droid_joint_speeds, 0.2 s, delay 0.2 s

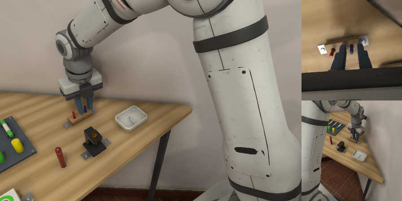R joints -17 28 104 0 48 13, 558 155 36, 0 0 -100, 7 -100 0, 22. Torso joints 373. Camera 77 282 523, 57 -46 -68, -55 -83 10

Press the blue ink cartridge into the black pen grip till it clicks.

[0.00, 0.00, 0.00, 0.00, -0.01, 0.00, 1.00, 0.000]
